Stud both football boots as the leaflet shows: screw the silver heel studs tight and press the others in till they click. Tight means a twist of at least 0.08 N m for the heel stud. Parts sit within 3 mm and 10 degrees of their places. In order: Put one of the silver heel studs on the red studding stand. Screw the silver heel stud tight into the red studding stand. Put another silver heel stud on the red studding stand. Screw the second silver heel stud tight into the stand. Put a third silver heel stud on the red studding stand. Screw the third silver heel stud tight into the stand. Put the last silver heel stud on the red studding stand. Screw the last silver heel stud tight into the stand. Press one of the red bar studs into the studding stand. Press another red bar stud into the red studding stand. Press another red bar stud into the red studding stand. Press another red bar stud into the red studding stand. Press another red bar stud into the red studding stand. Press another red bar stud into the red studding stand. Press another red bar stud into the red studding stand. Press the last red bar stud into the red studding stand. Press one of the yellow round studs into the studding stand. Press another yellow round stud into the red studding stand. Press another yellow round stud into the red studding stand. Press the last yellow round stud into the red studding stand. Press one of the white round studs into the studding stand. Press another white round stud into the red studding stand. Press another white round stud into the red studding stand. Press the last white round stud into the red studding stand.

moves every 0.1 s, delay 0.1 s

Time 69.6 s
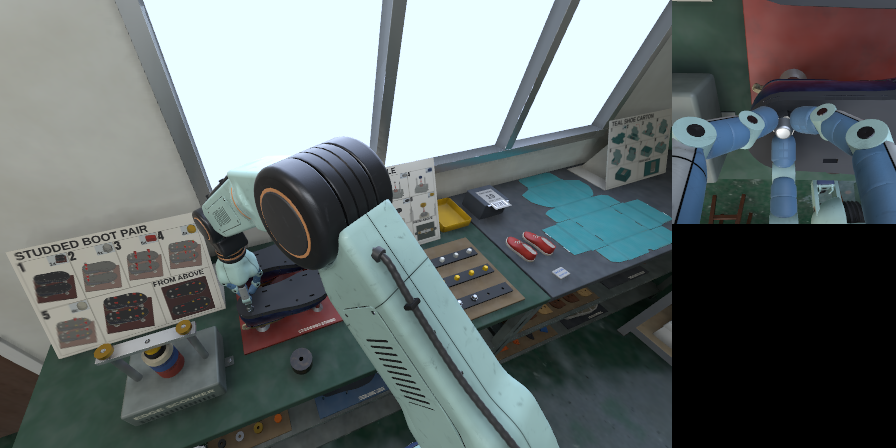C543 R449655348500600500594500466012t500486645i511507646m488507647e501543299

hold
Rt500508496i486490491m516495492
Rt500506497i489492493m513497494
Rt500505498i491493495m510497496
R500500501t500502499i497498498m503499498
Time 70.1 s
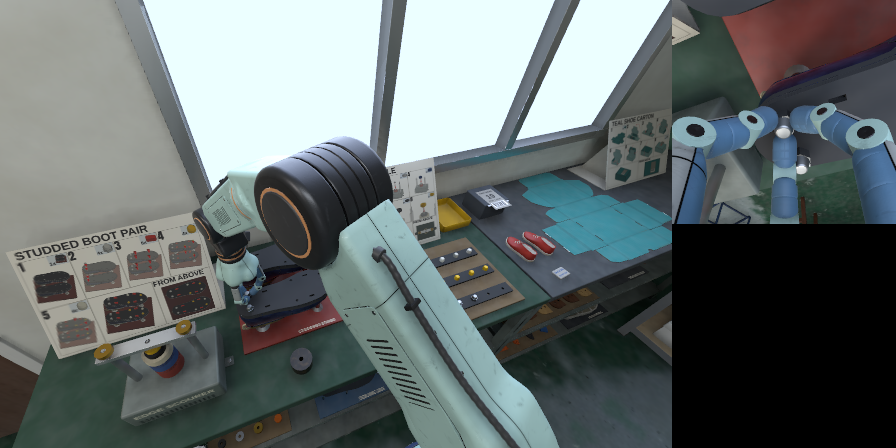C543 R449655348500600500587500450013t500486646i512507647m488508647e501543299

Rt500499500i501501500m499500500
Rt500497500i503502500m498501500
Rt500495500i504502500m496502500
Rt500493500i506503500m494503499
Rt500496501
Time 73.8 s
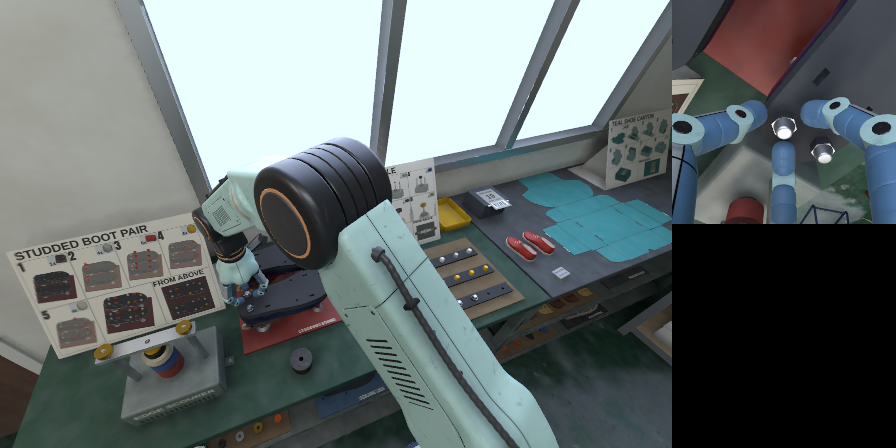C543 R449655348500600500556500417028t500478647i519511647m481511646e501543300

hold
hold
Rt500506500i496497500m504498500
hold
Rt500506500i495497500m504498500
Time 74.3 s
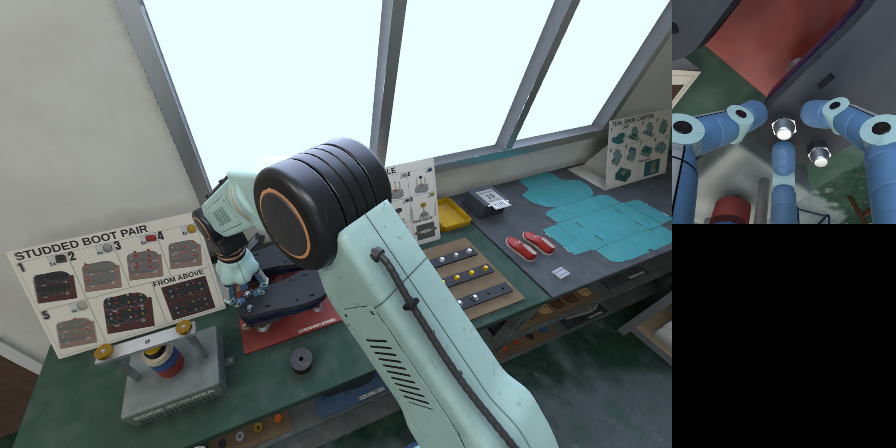C543 R449655348500600500557500418024t500481647i518510647m482510647e501543300

Rt500506500i495497500m504498500
Rt500505500i495498500m504498500
Rt500500499i497499500m502499500
Rt500505497i493496496m506496497
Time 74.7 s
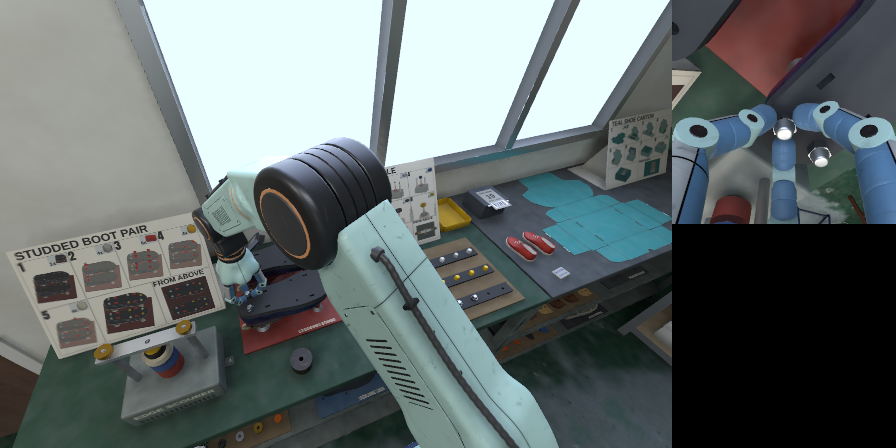C543 R449655348500600500557500418016t500485648i514508648m485508647e501543299

Rt500511494i488493492m512493492
R500500500500504500500t500515493i484490489m517491490
R500500500500522500500t500513493
R500500500500541500500t500511495i487493493m512493493
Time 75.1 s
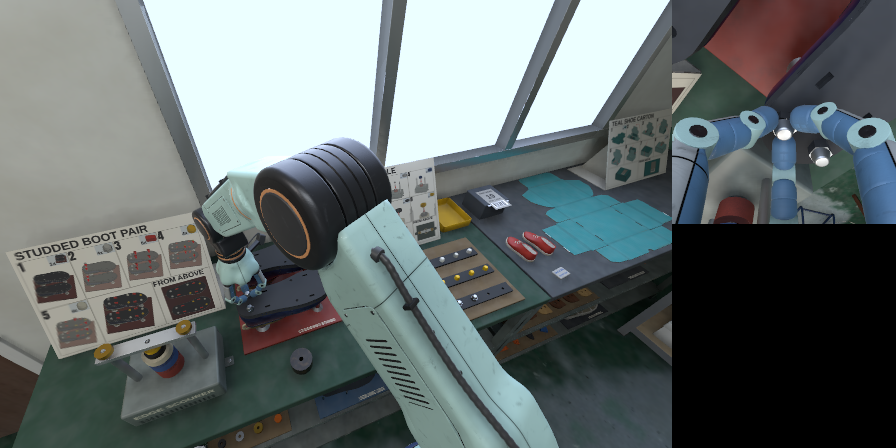C543 R449655348500600500545500411012t500487646i513506646m488508646e501543300

R500500500500549500500t500509496i488495494m509492495
R501500500500550500500t500510495i486495492m510491493
R500500500500550500500t500511494i484494491m511490492
R500500500500551500500t500512494i483493491m513489492
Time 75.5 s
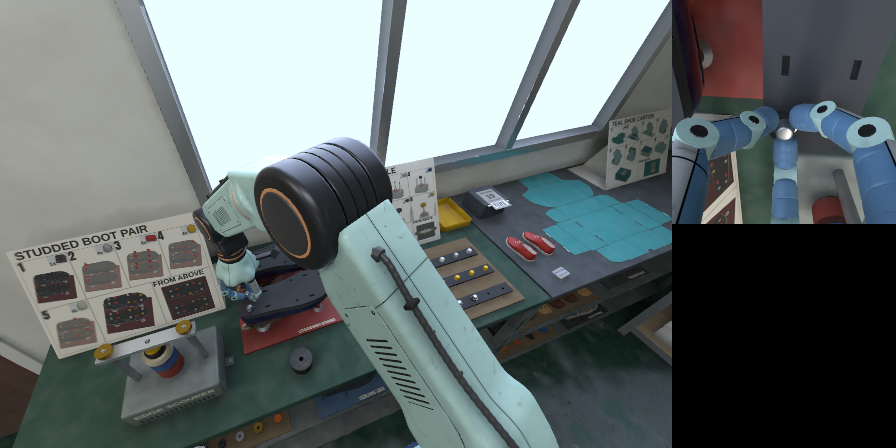C543 R449655348500600500471500404012t500487646i513506646m488508646e501543299

R500500500500551500500m512489492
R500500500500551500500
R500500500499551500500
R500500500499551500500
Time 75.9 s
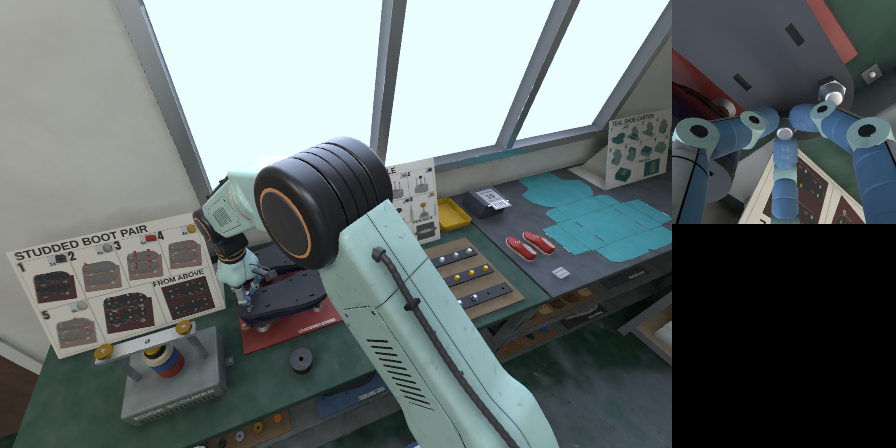C543 R449655348500600500412500452011t500487646i513506646m488508646e501543299

R500500501500551500500
R500500501500552500500
R500500500500551500500
R500500501499550500500i482494490m511489492
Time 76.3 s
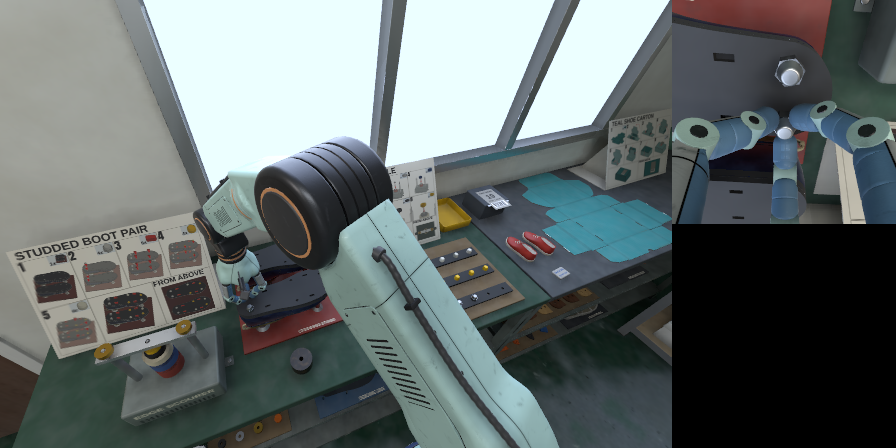C543 R449655348500600500404500529011t500487646i513506646m489508645e501543299

R500500501499550500500
R500500501500551500500
R500500501500552500500
R500500501500551500500
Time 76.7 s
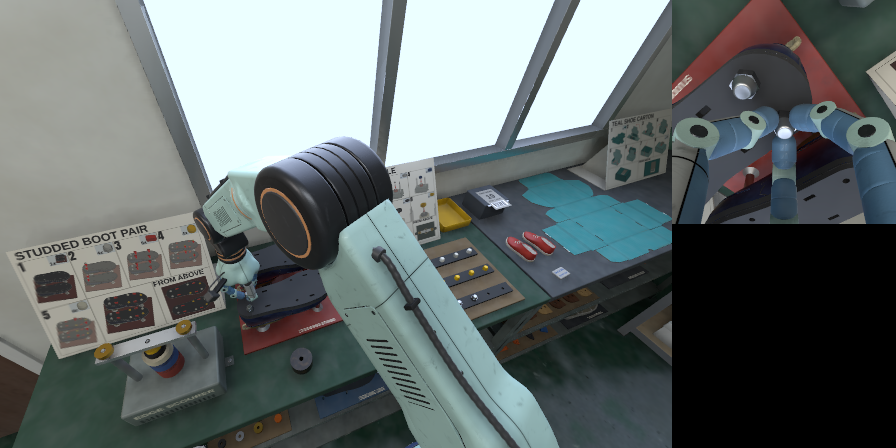C543 R449655348500600500452500588011t500487646i513506646m489506645e501543300

R500500501500551500500
R500500501500550500500
R500500501500552500500
R501500501500552500500
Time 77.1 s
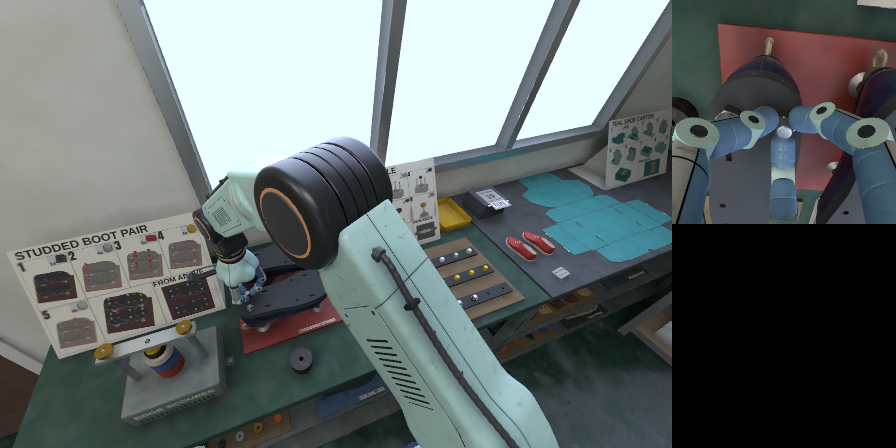C543 R449655348500600500527500596011t500487646i511506646m488506645e501543299

R501500501499551500500
R501500501499551500500t501510495i489496494m507494496
R501500500500552500500t501506497i495499498m502497499
R501500500500551499500
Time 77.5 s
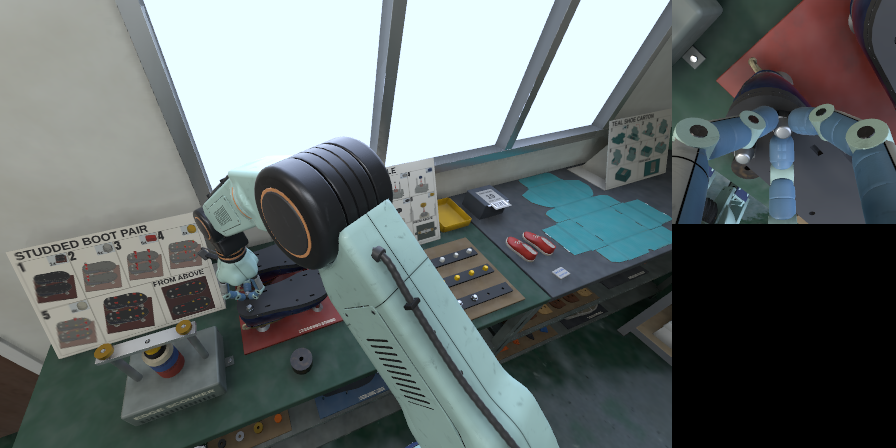C543 R449655348499600500586500550011t500486646i511506645m487505645e502543299

R500501500500552499500
R500501500500551500500
R501501500500551500500i496497498m504497498
R501501500500548500500
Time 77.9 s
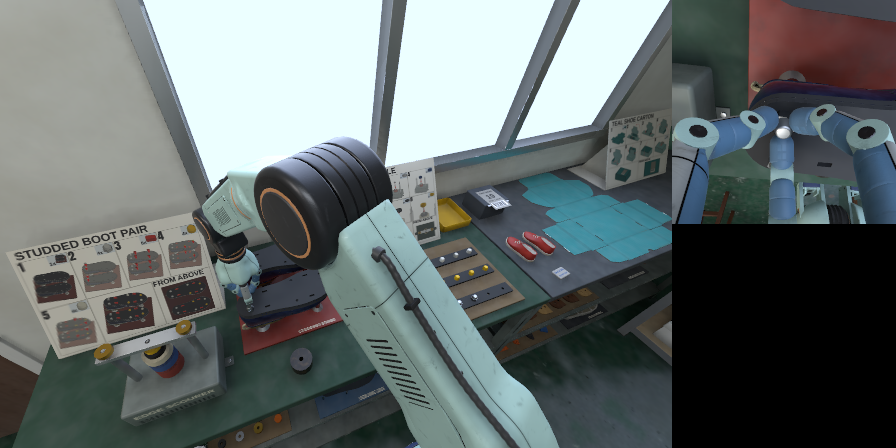C543 R449655348500600500597500475011t500487646i511507646m487506646e501543299

R500501500500530500500
Rm504497498
Ri496497498
hold
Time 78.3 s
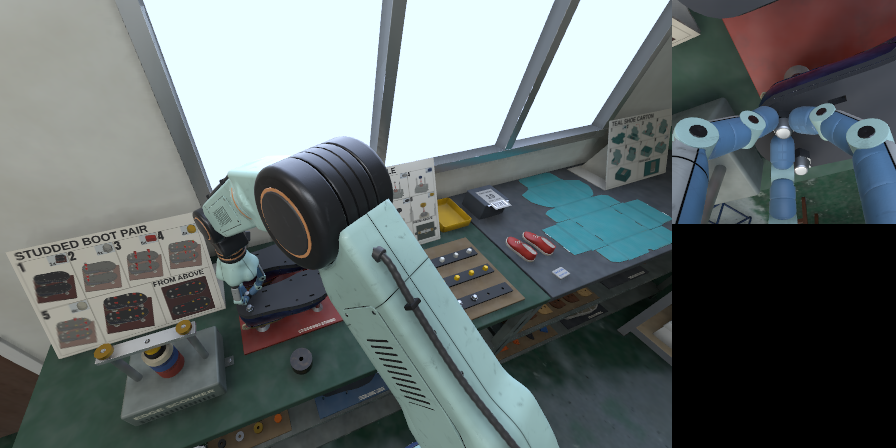C543 R449655348500600500587500450012t500486646i512507646m487506646e501543299

Rt500504498i497498498m503498498
Rt500501499i499499499m501499499
Rt500499500i501501500m499500500
Rt500497500i503502500m497501500
Rt500495500i504503500m495502500
Rt500493500i507504501m494504501
Ri505503501m496503501
Rm499502501
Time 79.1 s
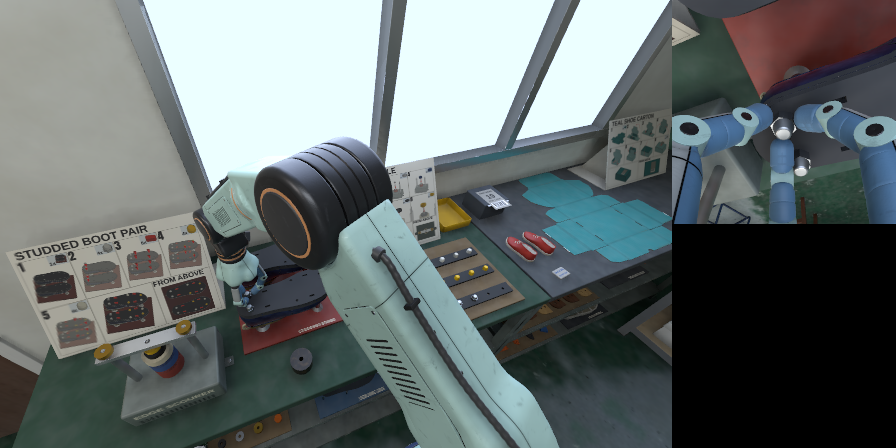C543 R449655348500600500587500450024t500480646i517510646m482509646e501543299

R500499500500496500500
R500499500500477500500m500501500
R500499500500458500500
R500499500500448500500
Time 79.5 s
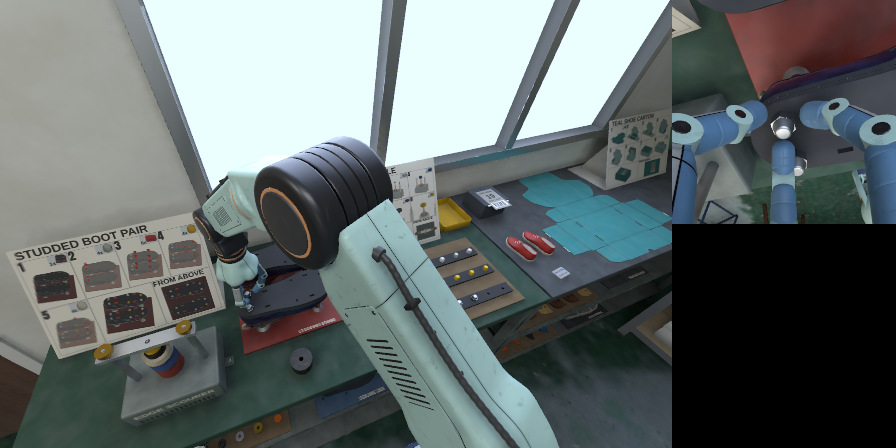C543 R449655348500600500596500472027t500478646i518511646m481509646e501543299

R501500500500445500500
R500500500500446500500
R500500500500447500500
R500500500500446500500
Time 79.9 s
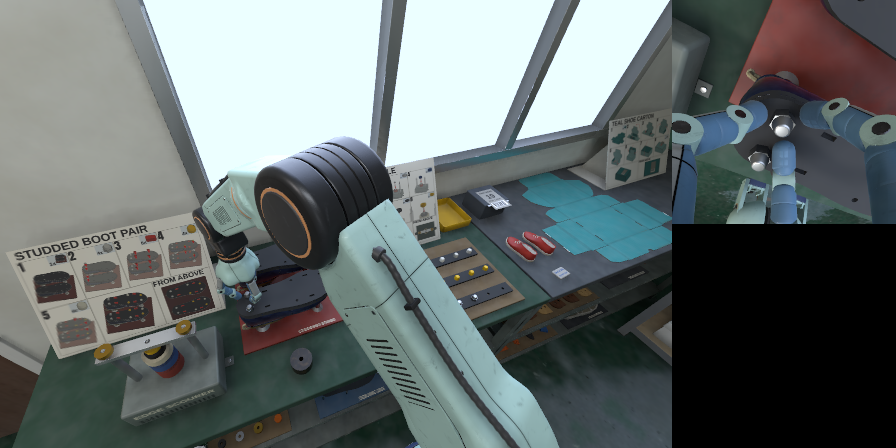C543 R449655348500600500586500551028t500478646i518511646m481511646e501543299

R500500500500446501500
R500500500500447501500
R500500500500446500500
R500500500500445500500
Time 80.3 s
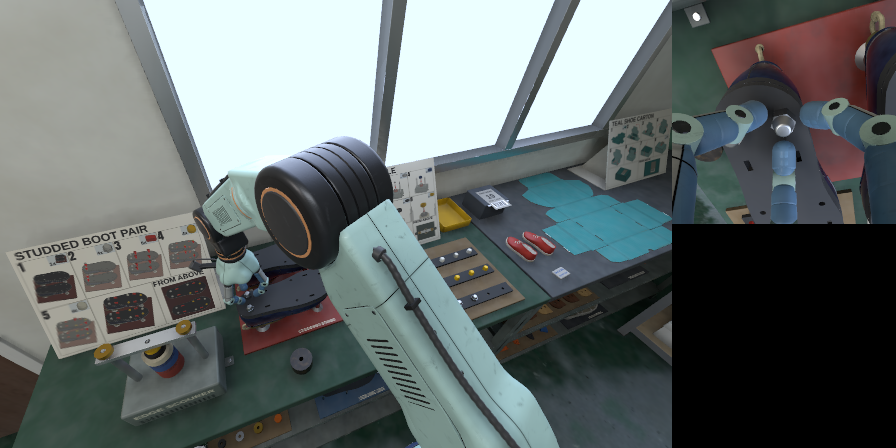C543 R449655348500600500522500597028t500478646i518511646m481511646e501543299

R500500500500445500500
R500502500501446500500
R500503500500451500500
R500503500500468500500
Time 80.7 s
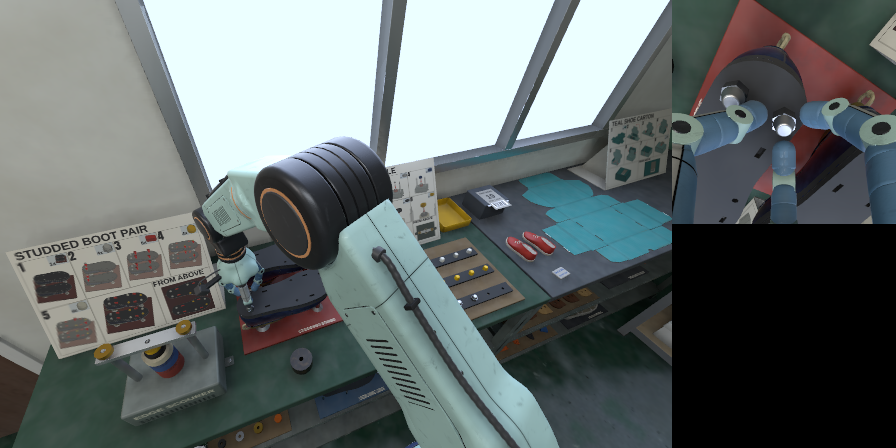C543 R449655348500600500444500583028t500478646i518511646m481511646e501543300

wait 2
R500500500500500500500
hold
Rt500504500i496498500m504498500
hold
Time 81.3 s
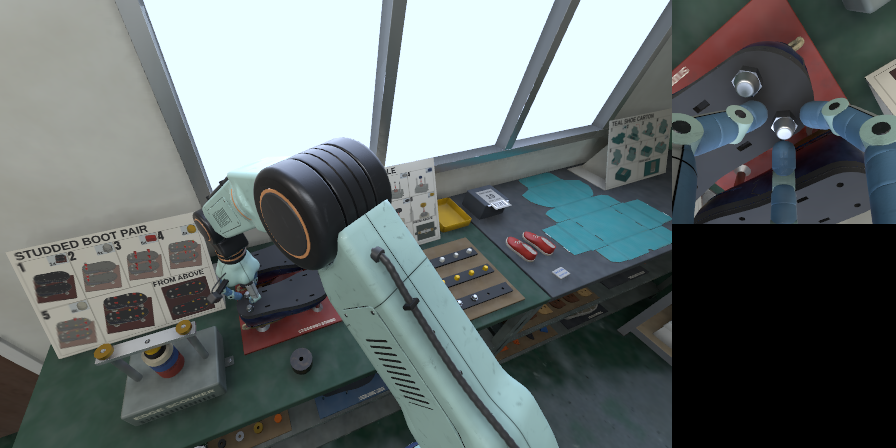C543 R449656348500600500430500571027t500478646i518511646m481511646e501543300

Rt500504500i496497500m504498500
Rt500504500i496497500m504498500
Rt500504500i496497500m504498500
Rt500504500i496498500m504498500
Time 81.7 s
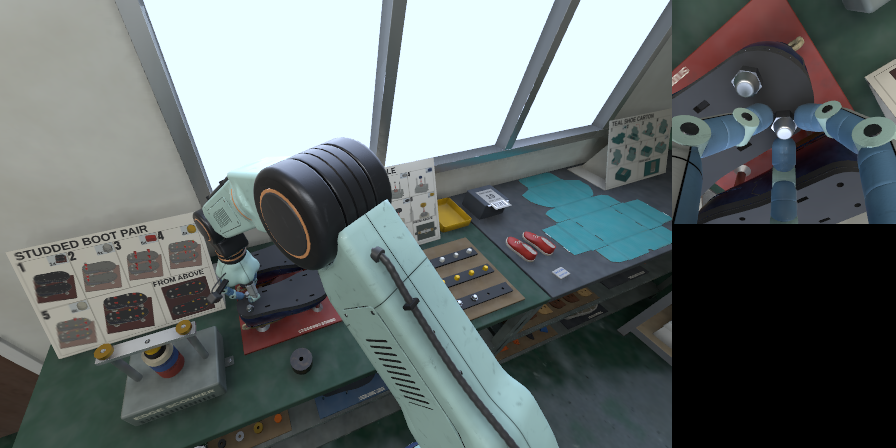C543 R449656348500600500430500571017t500484646i514508647m486508647e501543299

Rt500499500i501500500m504498500
Rt500504498i494496497m506497497
Rt500515492i481489488m517490488
Rt500523487i471484479m526484480
R500500500500504500500t500518490i476487484m521487485
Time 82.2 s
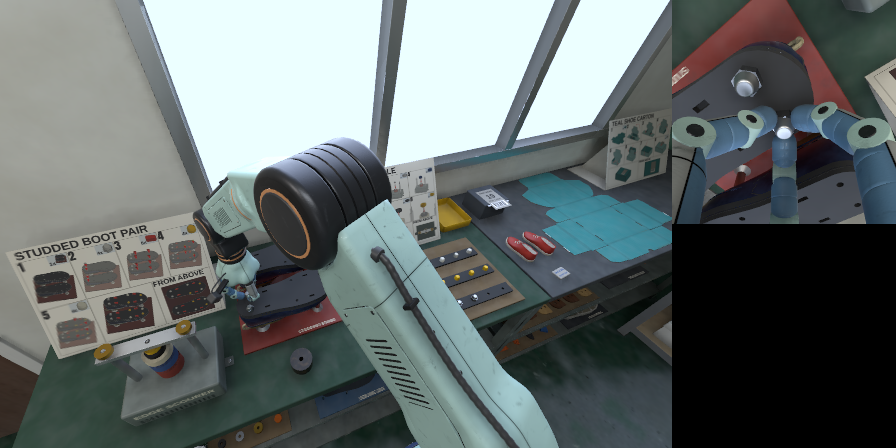C543 R449656348500600500430500571011t500486646i512507646m490506646e501543299

R500500500500521500500t500517491
R500500500500540500500
R500500500500550500500t500518490i476486483m522487484
R500500500500551500500t500520488i473484480m525485481
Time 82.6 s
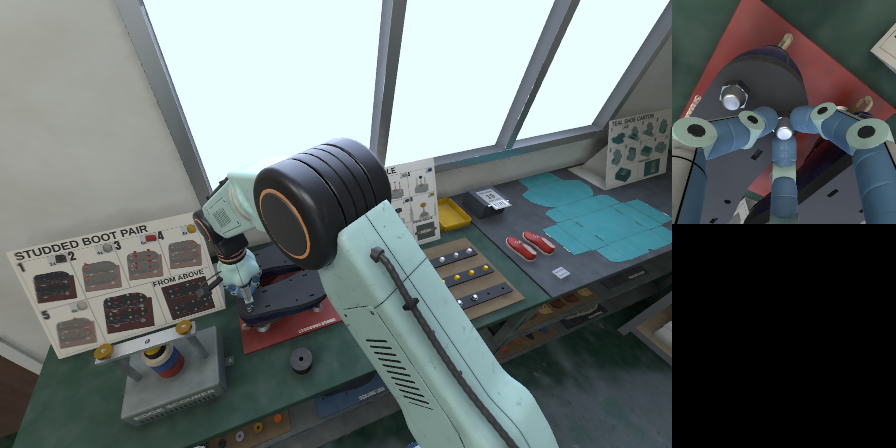C543 R449656348500600500473500596011t500486646i512507646m489506646e501543300

R500500500500551500500t500523486i471483477m527484478
R500500500500551500500t500524485i469483475m528483476
R500500500500552500500
R500500501500550500500t500522487i471485478m525484480
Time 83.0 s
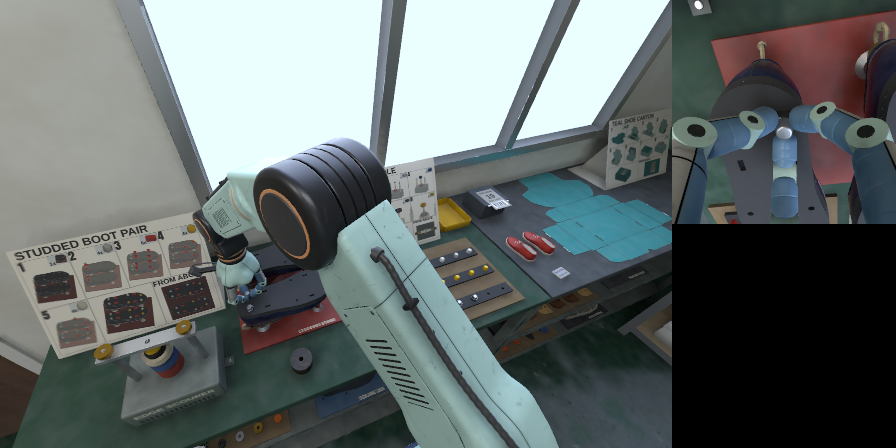C543 R449656348500600500548500587010t500487646i513505646m491507645e501543300

R499500501500551500500t500517491i476489485m519487487
R499500501500548500500t500519489i473489481m520484484
R499500502500531501500t500522487i468489478m522481481
R499501503500511501500t500524485i463490473m521478479
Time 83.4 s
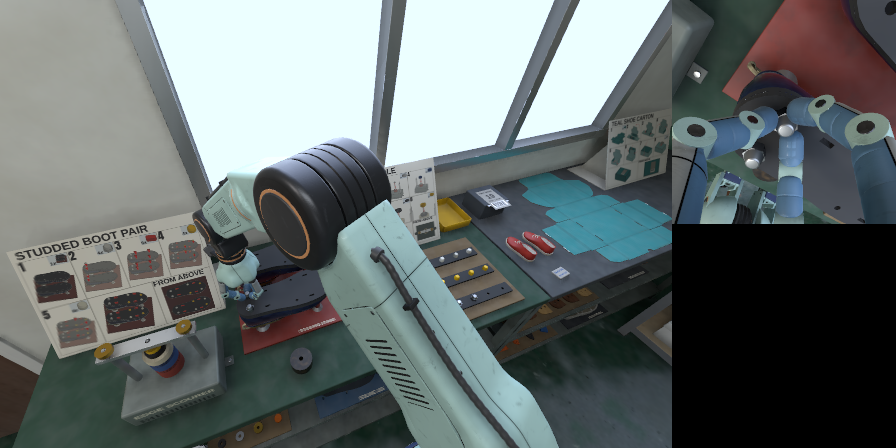C543 R449655348500600500591500542012t500487646i516502646m495510644e501543300

Ri462491473m519476480
Rt501523485i463492474m520475479
Rt501515492i475492484m519482484
Rt500505498i491499496m506493496
Rt500499500i501501500m499501500
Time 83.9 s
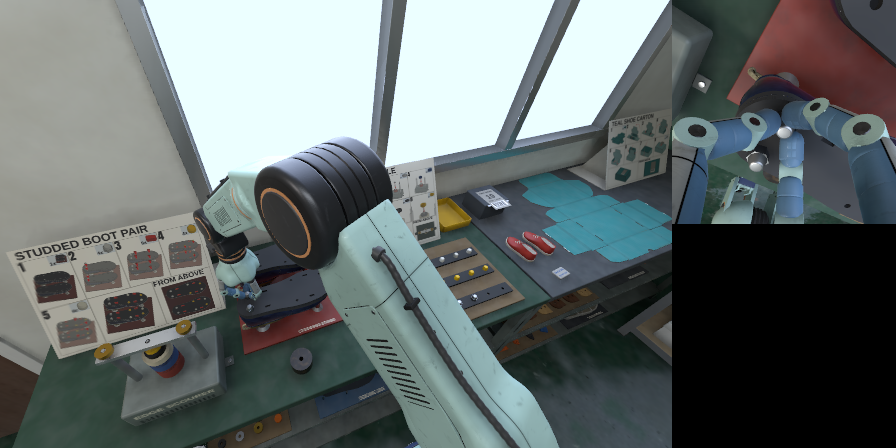C543 R449655348499600500592501540009t500488645i513500645m493511645e501543300

Rt500497500i503502500m497502500
R500503501500500499500t500496500i505503500m496502500
Rt500492501i506508501m491501501
Rt500491502i505509502m490501501
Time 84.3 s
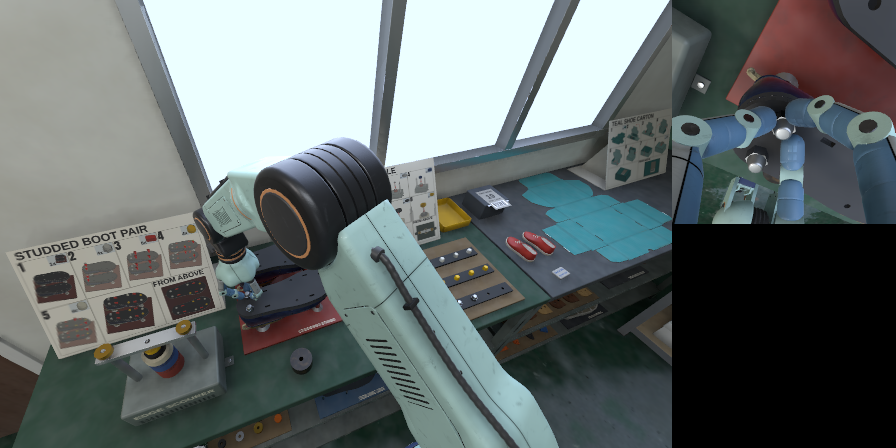C543 R449656348500600500592500539019t500483645i517503645m488513646e501543300

R501500500i502507501m492498501
Rt500499501
R500500500m497498500
Rt500503499i496499499m502497499
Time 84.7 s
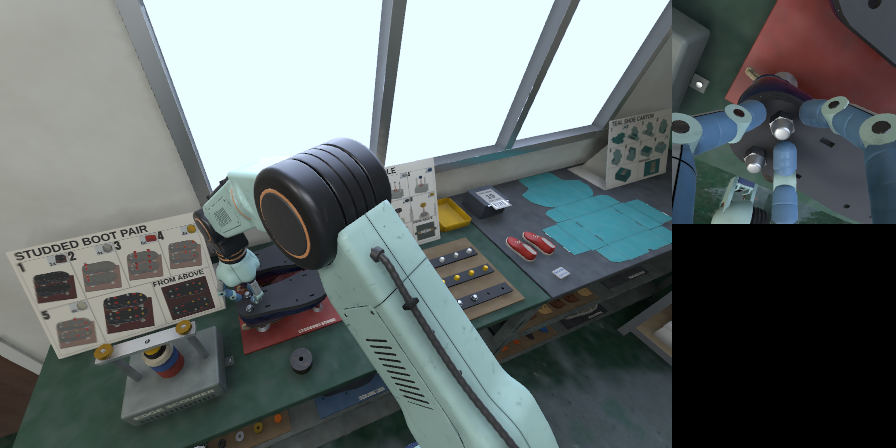C543 R449656348500600500592500540027t500478646i519510646m481510646e501543300

Rt500501500i500501500m500499500
Rm500500501
R500498500i501501501m499501501
R502487500500499500500t500506498i492495497m508496497
R507477501500497500500t500515493i481489490m519490490
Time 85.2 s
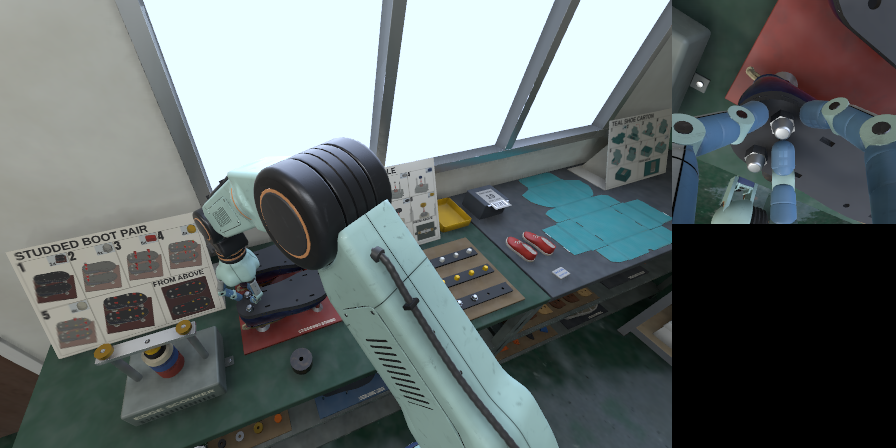C543 R449653348500600500591500540024t500480646i517510646m482510646e502542299

R527479502500491500500t500521489i474485483m526486483
R547487504500484500500t500495502i506504503m495503503
R557493506500480500500t500489506
R560497506500479500500t500490505i511507506
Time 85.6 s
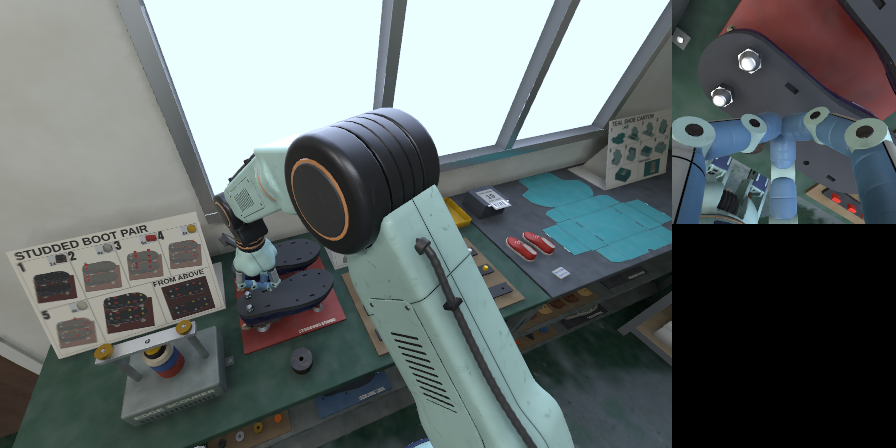C543 R467647350500600500581500559012t500484645i512507644m489506644e513533297

R562499506500478500500
R561499506500478499500
R562499506500478499500
R561500506500478499500
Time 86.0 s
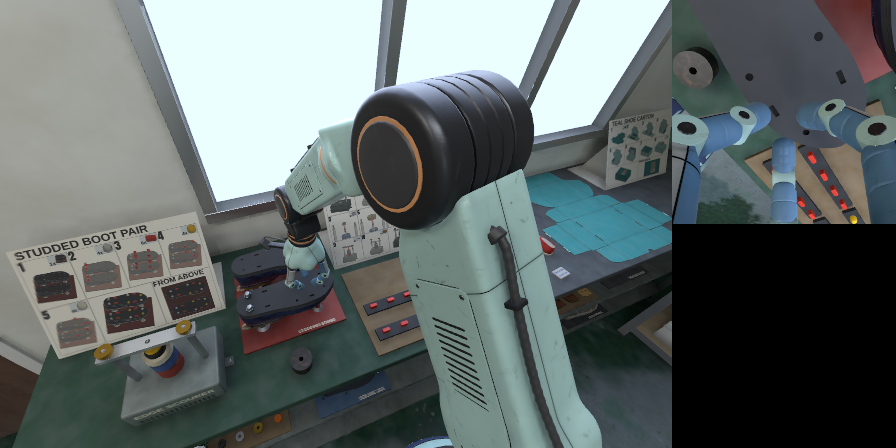C543 R494646352499600500557500582022t500481647i517510646m484509646e526526295

R561500506500478499500
R561501506500478499500
R560504506500478499500
R560507506500478499500
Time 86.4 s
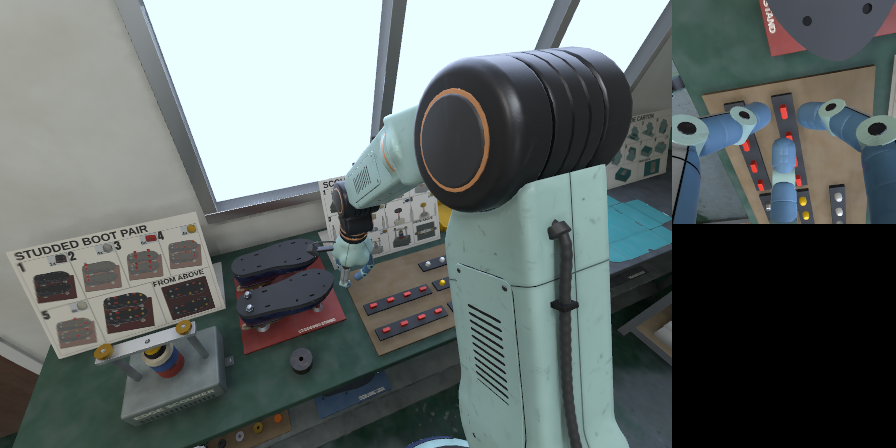C543 R521647354499600500527500596023t500480647i517510646m484509646e537523295

R561512506500478499500
R559516506500479499500
R560518506500478499500
R560518507501478499500
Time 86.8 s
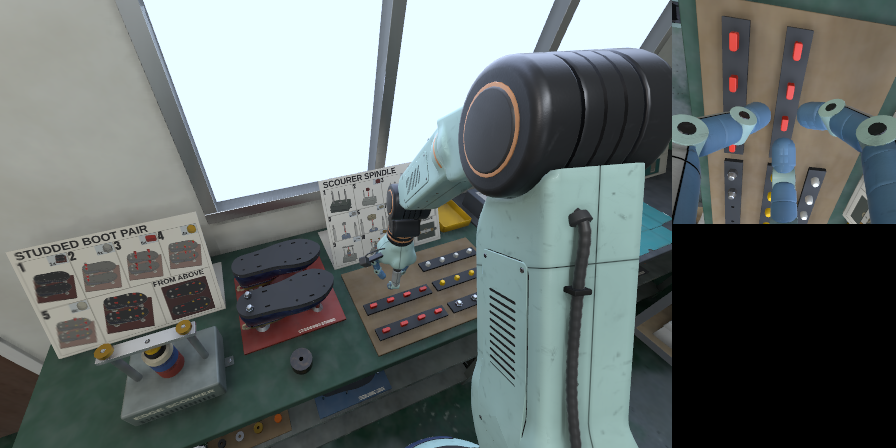C543 R547653356499600500494500600023t500480647i517510646m484509646e548525300

R559519506501478499500
R558519506500478499500
R559519507500478499500
R560519507501478499500
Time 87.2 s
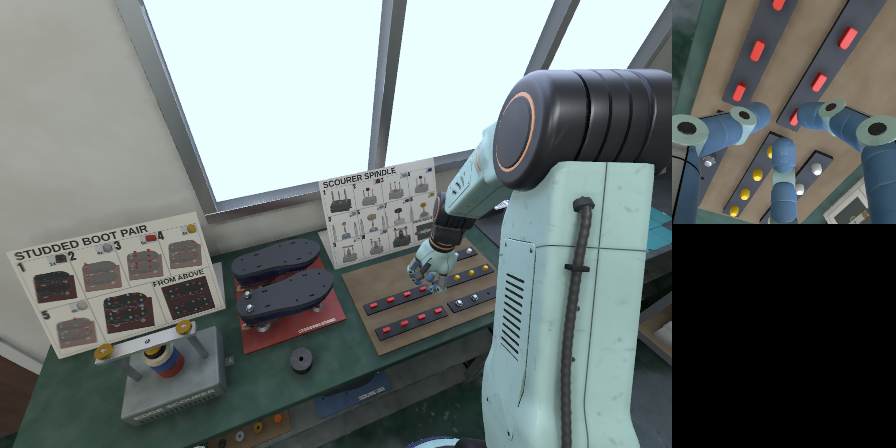C543 R573661358499600499462500592023t500480647i517510646m484509646e560530307

R559519506501478499500
R559519506501478499500
R558519506500478499500
R553520506500480499500
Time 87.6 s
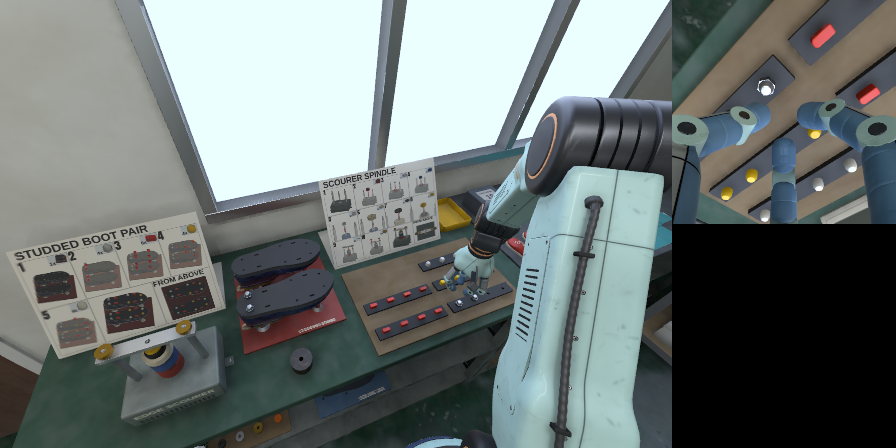C543 R598669360499600500434500575023t500480647i517510646m484509646e574539313

R537524505501486499500
R519525503501493499500
R507516501
hold
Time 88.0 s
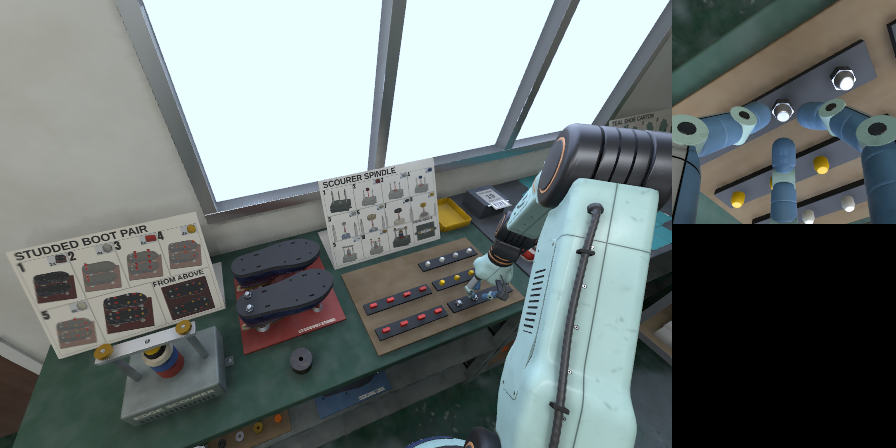C543 R609678362499600500424499565023t500480647i517510646m484509646e582547316

R499501500500500499500
hold
hold
R500508501
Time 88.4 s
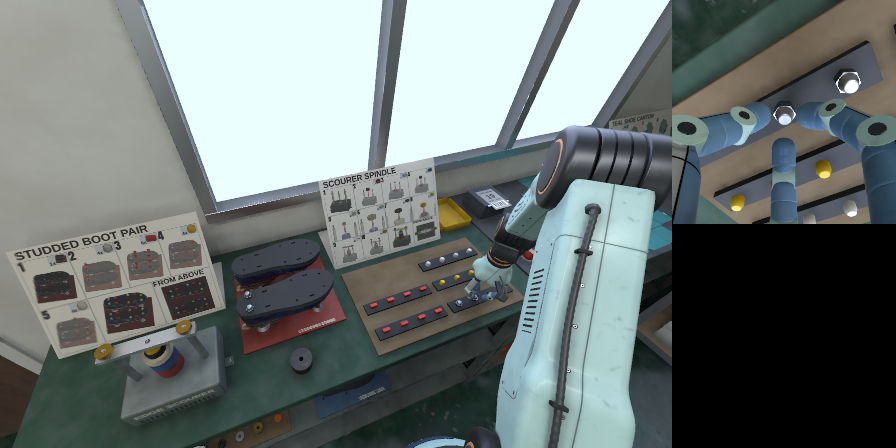C543 R609678362500600500424500565023t500480647i517510646m484509646e581547317

R500516502
R500515501
R500510500
hold
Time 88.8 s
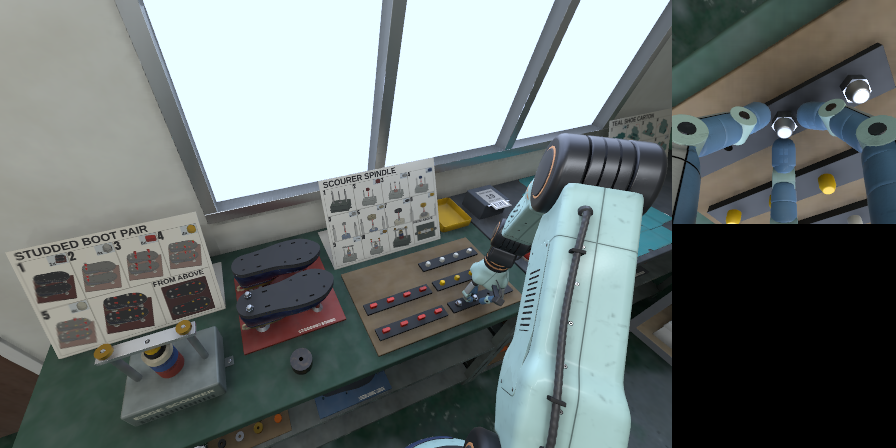C543 R609684362500600500424500565023t500480647i517510646m484509646e583551319

hold
R500500501
hold
hold
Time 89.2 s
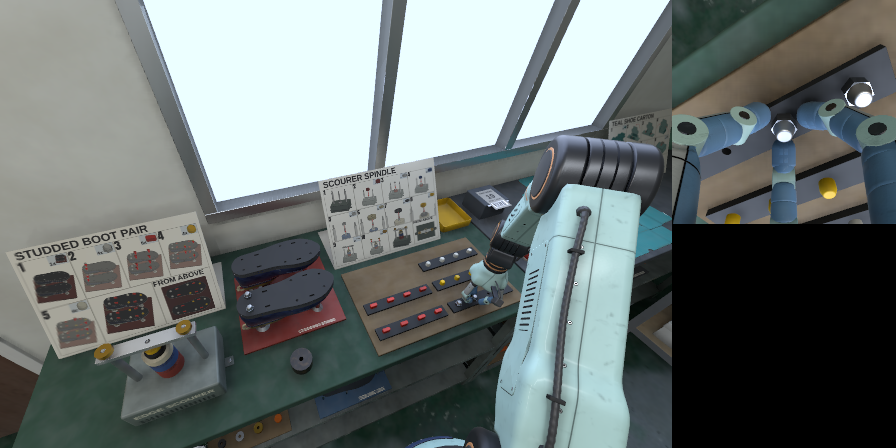C543 R609684362500600500424500565023t500480647i517509646m484509646e583551320

hold
Rt500505500i496498500m504498500
hold
Rt500501500
Ri496498500
Rt500499499i496498500m499500500
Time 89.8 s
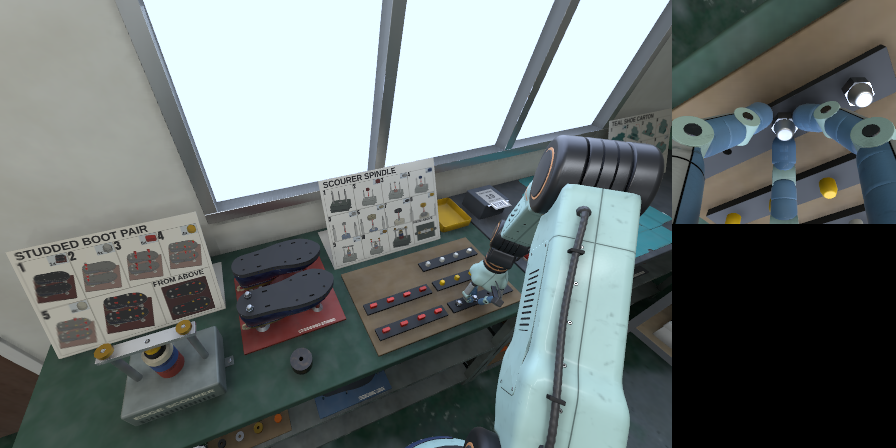C543 R609684362500600500424500565017t500482647i514508646m486508647e582551320

Rt500503499i499500500m501499500
Rt500507497i496498497m506497497
Rt500509497i492496495m511495495
Rt500508496i490494494m512494494
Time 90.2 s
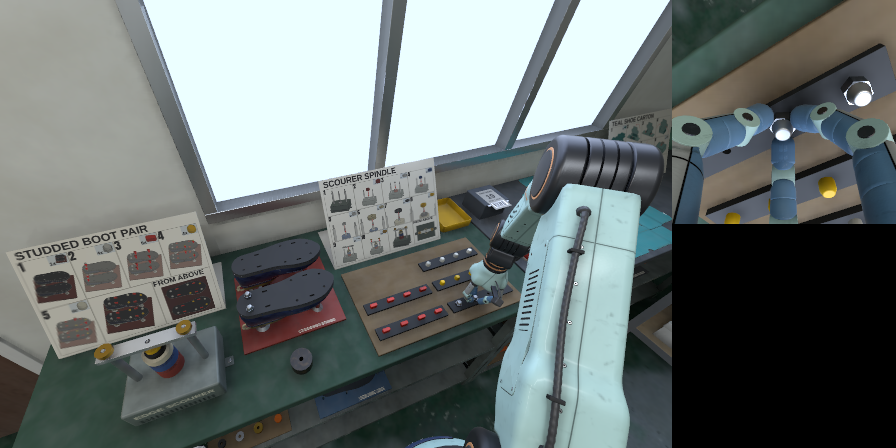C543 R609684362500600500424500565014t500485646i512507646m487507646e583551320

Rt500504499i494497497m507496497
R500498500
R500493500
R499485500t500505498m507496496
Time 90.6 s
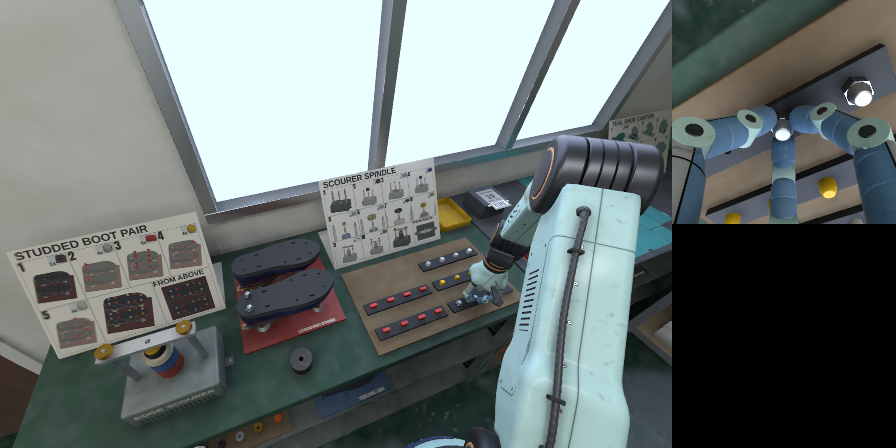C543 R609684362500600500424500565013t500485646i512506646m487507646e582550319

R497476499500498500500
R487473499500493500500
R472476501500487500500
R460480502499482500500
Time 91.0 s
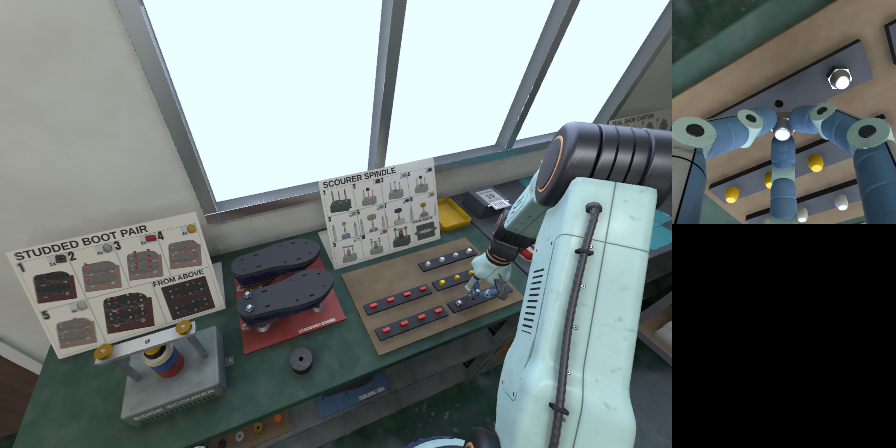C543 R605674362500600501419500559013t500485646i512506646m487507646e577542315

R455483502499479500500
R455486501500478501500
R454486501500477501500m507497497
R454485502500478500500t500505497
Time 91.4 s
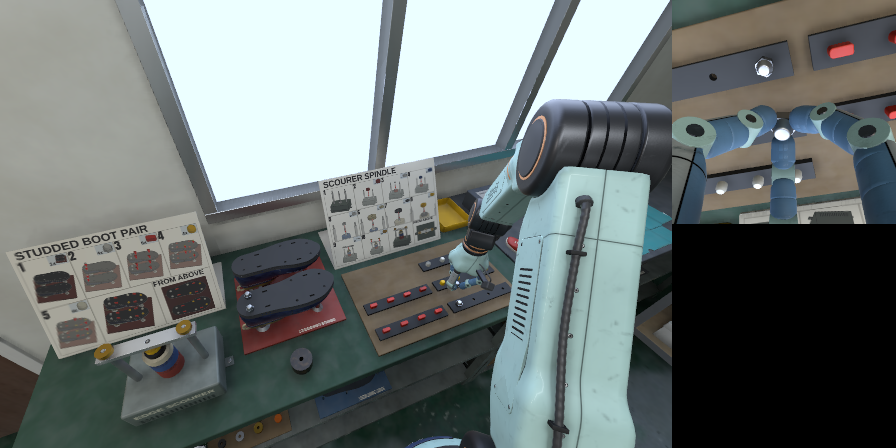C543 R586666363500600500405500531013t500485646i512506646m487507646e565535312

R454485502500478500500
R454486501500478501500i493497497m508496496
R455486501499478501500t500505498m508495496
R454485502500478501500i492497496m509495495
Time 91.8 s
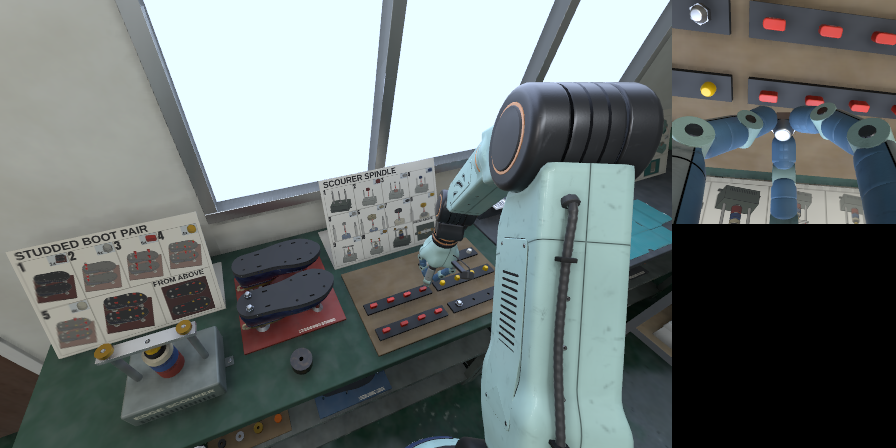C543 R565660364500600500400500497013t500486645i512507646m487507646e554531308

R455486502500479501500t500506497i491496495m510494495
R455486501500478500500t500507497i490496495
R455486501500478500500t500504498i494498497m507496496
R455485501500479501500
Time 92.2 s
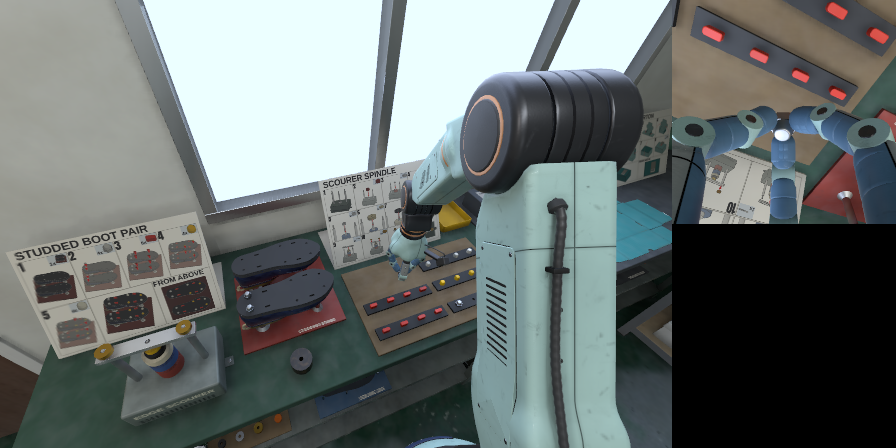C543 R545654365501600500407501464012t500486646i511507646m487507646e545528304

R454486501499478501500t500505498i494497497m508496496
R455488501499478501500t500506497i492496496m509496495
R454490502500478501500t500507497i491496496m510495495
R452491502500478501500t500506497i492497496m509496495
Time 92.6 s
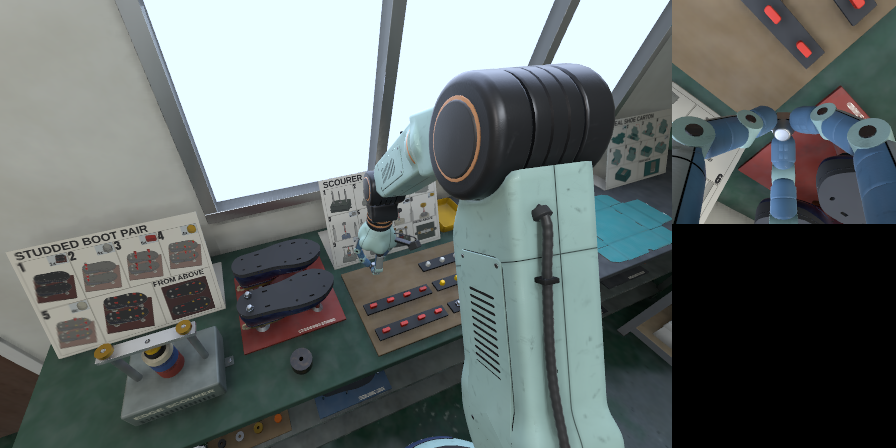C543 R525648365500600500424500435012t500486646i512507646m488507646e537528302

R453494501500478500500t500504498i494497497m507496496
R453497501500478501500
R452499502500478501500m507496497
R452500502500478501500i494498497
